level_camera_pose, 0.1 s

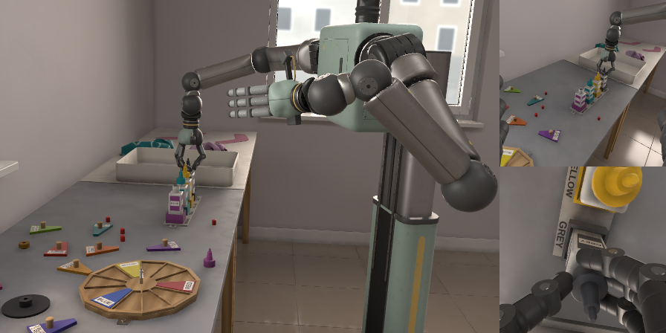R -207 452 1889, -1 100 1, -97 -1 -26, 23, tips 0 -16 143, 23 4 142, 0 25 147, -23 18 145. L 33 123 1158, -50 16 85, 86 -4 51, 126, tips 0 76 145, 23 -74 147, 0 -74 147, -23 -74 147. Base. Camera 585, 1 23 97, 100 -4 0
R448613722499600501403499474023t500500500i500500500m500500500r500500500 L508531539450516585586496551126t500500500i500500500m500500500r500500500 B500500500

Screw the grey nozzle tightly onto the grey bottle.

R448613722499600501401499484008t500527486i500497499m500471489r500483494
